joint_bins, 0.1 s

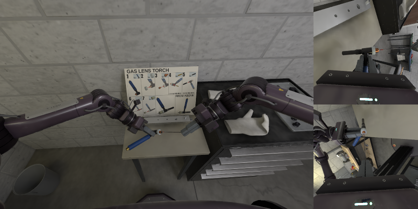R joints 81 71 -90 115 -56 44 -33, 371 -131 204, -27 78 -56, -21 -62 -76, 1. L joints 71 43 -89 99 -52 21 -70, 426 5 104, -21 -69 -69, -50 -53 68, 13. Torso joints 803. Base. Camera 134 -5 651, 66 -4 -75, -6 -100 0

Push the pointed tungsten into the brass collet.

128 128 128 128 128 128 128 1 128 128 128 128 128 128 128 1 128 128 128 128
